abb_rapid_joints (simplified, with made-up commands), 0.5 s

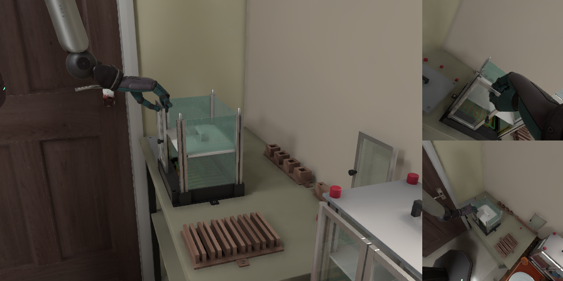R joints -24 44 -16 127 2 -49 15, 539 73 218, 38 5 -92, 92 2 38, 0, tips 18 56 118, 21 71 126, 3 69 125, -12 73 122, -28 89 109. Torso joints 838. Base. Camera 397 -945 506, 27 90 -35, 96 -29 -1
MoveAbsJ [-23.9,44.2,-16.5,127.4,2.0,-49.1,15.1], v10, fine, tool0;
g_MoveTo 0.0;
Set_thumb [17.9,56.3,117.8];
Set_index [21.0,70.6,126.2];
Set_middle [3.3,69.4,125.3];
Set_ring [-12.3,72.9,121.9];
Set_little [-27.8,89.3,108.8];
Set_torso [837.9];
Set_base [0.0,0.0,0.0];

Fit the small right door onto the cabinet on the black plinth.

MoveAbsJ [-24.0,44.3,-16.5,127.4,2.1,-49.1,15.1], v10, fine, tool0;
g_MoveTo 21.2;
Set_thumb [12.9,41.7,123.9];
Set_index [21.0,77.2,125.7];
Set_middle [3.3,77.1,124.6];
Set_ring [-12.3,77.1,121.9];
Set_little [-27.7,89.1,108.8];
Set_base [-0.1,0.0,0.0];
